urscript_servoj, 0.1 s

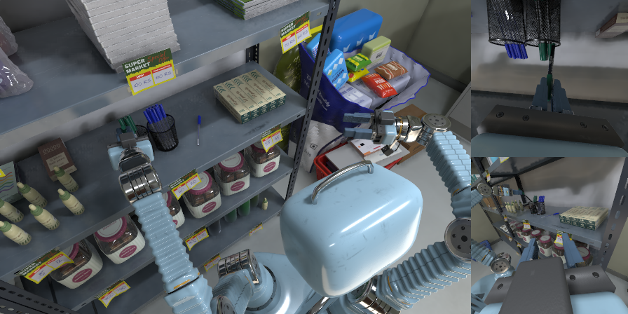R joints 18 3 25 93 64 80 -94, 438 -65 1013, 3 100 -8, 100 -3 3, 50. L joints 22 -44 -5 99 -22 37 -10, 245 536 1084, 78 59 -22, -57 81 15, 13. Torso joints 254. Camera -208 144 1620, 61 13 -78, 17 -98 -3
servoj([0.3189, 0.0549, 0.4391, 1.6164, 1.1253, 1.3893, -1.6401]) # right
rq_move(120) # right
servoj([0.3915, -0.7679, -0.0869, 1.7271, -0.3910, 0.6392, -0.1708]) # left
rq_move(219) # left
set_torso([0.254])

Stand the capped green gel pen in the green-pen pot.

servoj([0.4147, -0.6564, -0.0871, 1.5990, -0.3590, 0.8358, -0.1507]) # left
rq_move(255) # left
